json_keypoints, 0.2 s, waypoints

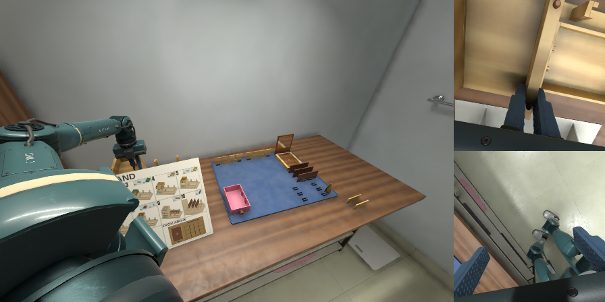R 370 -278 420, -1 -1 -100, -76 -65 1, 110. L 275 727 154, 0 0 -100, 86 -51 0, 11. Base. Head 40 34. Camera 97 57 623, 63 53 -56, 64 -77 0
{"right": {"points": [370.5, -277.2, 539.7, 419.4, -236.1, 419.1, 320.1, -320.0, 420.3]}, "left": {"points": [275.0, 726.7, 274.2, 288.8, 719.2, 154.2, 261.9, 734.9, 154.2]}, "base": [0.0, 0.0, 0.000], "head": [0.699, 0.593]}

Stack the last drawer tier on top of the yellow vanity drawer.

{"right": {"points": [370.9, -277.4, 540.0, 419.7, -236.1, 419.4, 320.7, -320.2, 420.6]}, "left": {"points": [274.8, 727.0, 269.2, 283.4, 722.7, 149.2, 266.1, 732.8, 149.3]}}
